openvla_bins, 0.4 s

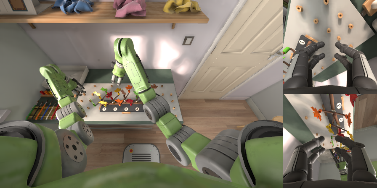R -154 -95 629, -32 43 85, -28 81 -51, 27, tips 18 -21 146, 18 22 146, -18 21 147, -18 -21 146. L -495 -24 783, 16 43 89, -59 -68 44, 27, tips 19 21 147, 18 -22 147, -18 -21 147, -18 21 147. Base. Head 0 57. Camera 1630, 0 -54 -84

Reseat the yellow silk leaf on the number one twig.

58 149 144 128 143 140 54 128 128 128 128 128 128 128 128 128 128 128 128 128 128 128 128 128 128 55 128 128 128 128 128 128 128 128 128 128 128 128 128 128 128 128 128
